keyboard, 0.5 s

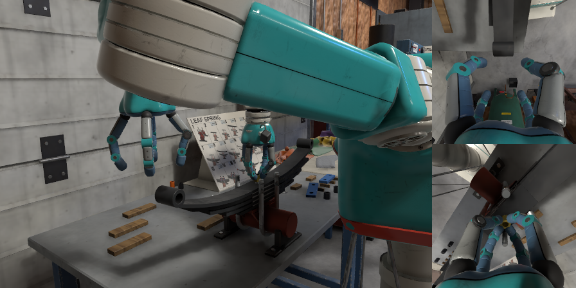R 98 216 791, 0 100 0, -75 0 66, 11, tips 0 -12 122, 15 0 123, 0 12 123, -9 0 123. L -107 116 518, 1 100 0, 99 -1 13, 77, tips 0 45 123, 45 0 123, 0 -45 123, -45 0 123. Base. Camera 381, 0 17 98, 100 3 0

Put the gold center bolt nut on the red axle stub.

R> d1 s3 e62 x11 L> x1
